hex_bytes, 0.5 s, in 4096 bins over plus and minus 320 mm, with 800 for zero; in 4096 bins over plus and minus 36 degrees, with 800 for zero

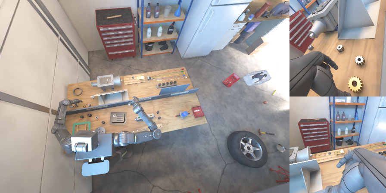R -93 1095 394, -57 78 27, 43 0 90, 30, tips 13 10 104, 12 69 105, 5 36 62, -8 34 55, -18 33 50. L -782 1350 416, 8 98 -18, -48 -12 -87, 39, tips 12 -4 105, 13 -75 105, 5 -37 62, -8 -34 55, -18 -33 50. Base. Camera 1447, 4 93 37, 100 -4 0

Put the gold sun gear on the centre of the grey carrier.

7FE800801800800800A0E80080080080080080080080080080080080080080080080880B8557547BEA33862800800800800800800800800800800800800800800800800800800
